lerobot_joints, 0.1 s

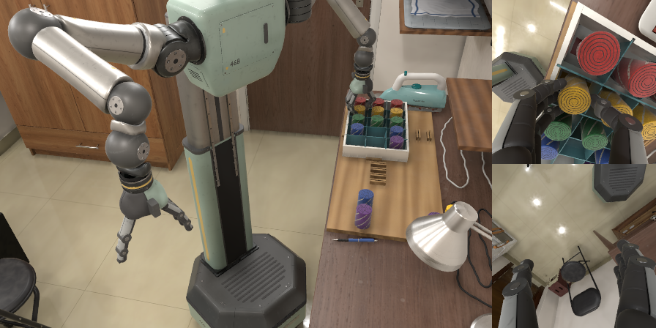R joints -12 119 3 105 -72 24 23, 421 -523 1188, 0 0 -100, 0 100 0, 126, tips 0 -75 145, 23 74 147, 0 74 147, -23 74 147. L joints 90 121 -140 98 -40 -6 -60, 74 623 849, 0 0 -100, 56 83 0, 45, tips 0 32 144, 23 -20 146, 0 -30 146, -23 -19 147. Torso joints 886. Base. Camera 1081 -758 1880, -63 47 -61, 64 76 -7
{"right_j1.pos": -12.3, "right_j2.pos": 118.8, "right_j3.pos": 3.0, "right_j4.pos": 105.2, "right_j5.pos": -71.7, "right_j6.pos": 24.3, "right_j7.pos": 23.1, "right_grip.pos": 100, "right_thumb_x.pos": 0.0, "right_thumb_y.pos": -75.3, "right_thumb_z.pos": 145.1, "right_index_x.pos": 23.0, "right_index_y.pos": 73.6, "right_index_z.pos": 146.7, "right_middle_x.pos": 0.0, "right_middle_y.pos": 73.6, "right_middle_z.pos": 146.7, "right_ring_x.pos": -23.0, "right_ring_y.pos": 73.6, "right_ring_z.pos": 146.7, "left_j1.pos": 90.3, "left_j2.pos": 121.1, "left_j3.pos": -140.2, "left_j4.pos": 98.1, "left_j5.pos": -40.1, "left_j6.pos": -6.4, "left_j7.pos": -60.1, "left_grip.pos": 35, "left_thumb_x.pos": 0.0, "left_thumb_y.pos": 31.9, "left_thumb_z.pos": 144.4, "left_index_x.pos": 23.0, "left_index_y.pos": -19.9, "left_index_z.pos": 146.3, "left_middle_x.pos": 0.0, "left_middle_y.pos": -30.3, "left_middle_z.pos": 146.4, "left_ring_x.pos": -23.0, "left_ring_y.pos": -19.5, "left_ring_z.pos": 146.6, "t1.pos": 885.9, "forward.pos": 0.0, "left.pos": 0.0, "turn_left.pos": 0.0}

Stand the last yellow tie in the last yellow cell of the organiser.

{"right_j1.pos": -12.3, "right_j2.pos": 118.9, "right_j3.pos": 3.0, "right_j4.pos": 105.3, "right_j5.pos": -71.7, "right_j6.pos": 24.3, "right_j7.pos": 23.2, "right_grip.pos": 100, "right_thumb_x.pos": 0.0, "right_thumb_y.pos": -75.3, "right_thumb_z.pos": 145.1, "right_index_x.pos": 23.0, "right_index_y.pos": 73.6, "right_index_z.pos": 146.8, "right_middle_x.pos": 0.0, "right_middle_y.pos": 73.6, "right_middle_z.pos": 146.8, "right_ring_x.pos": -23.0, "right_ring_y.pos": 73.6, "right_ring_z.pos": 146.8, "left_j1.pos": 90.4, "left_j2.pos": 121.0, "left_j3.pos": -140.7, "left_j4.pos": 98.0, "left_j5.pos": -39.8, "left_j6.pos": -6.5, "left_j7.pos": -60.1, "left_grip.pos": 24, "left_thumb_x.pos": 0.0, "left_thumb_y.pos": 27.9, "left_thumb_z.pos": 143.4, "left_index_x.pos": 23.0, "left_index_y.pos": -17.9, "left_index_z.pos": 145.3, "left_middle_x.pos": 0.0, "left_middle_y.pos": -28.3, "left_middle_z.pos": 145.4, "left_ring_x.pos": -23.0, "left_ring_y.pos": -17.5, "left_ring_z.pos": 145.6, "t1.pos": 885.9, "forward.pos": 0.0, "left.pos": -0.1, "turn_left.pos": 0.0}
